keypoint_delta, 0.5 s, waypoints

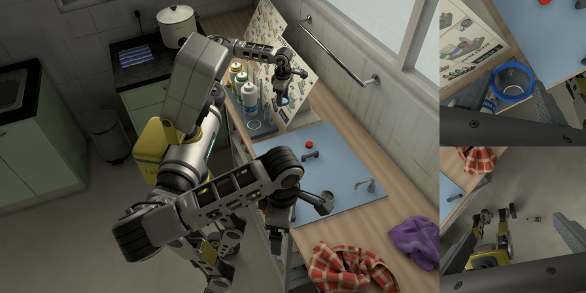R 55 679 368, 0 100 0, -26 0 -96, 110. L 159 953 1119, 1 100 0, -47 0 -88, 59. Base. Camera 1158, -9 74 67, 99 12 0

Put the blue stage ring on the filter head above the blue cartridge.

R500500500 L371464620503499506497499496 B500500500
